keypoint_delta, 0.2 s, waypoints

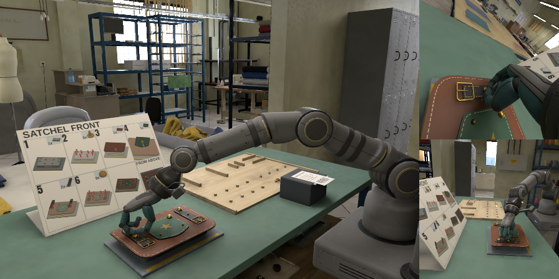R -178 407 690, -6 98 -18, -100 -8 -6, 0, tips 15 34 88, 16 45 89, 5 37 60. Base. Camera 450, 0 24 97, 100 1 0

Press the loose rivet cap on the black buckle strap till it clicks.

R499505500501500500501500500t500504499i501497499m500500497
